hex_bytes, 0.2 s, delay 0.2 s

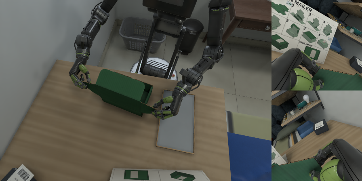R -224 626 350, 53 43 -73, -81 0 -58, 4, tips 15 33 124, 24 51 125, 6 53 126, -10 40 66, -21 39 60. L 93 624 222, -90 41 -16, -17 0 99, 5, tips 15 -34 125, 25 -54 127, 6 -53 125, -10 -40 66, -21 -39 60. Base. Camera 798, 2 89 46, 100 -2 0

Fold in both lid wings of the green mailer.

800800800800800800FF08118757D47EF7C37E87FB7CE7E28008007ED8068007F2800800800800800800FFF80F7947CD7F98197EF7F382B7DD8008007F38068007F2800800800
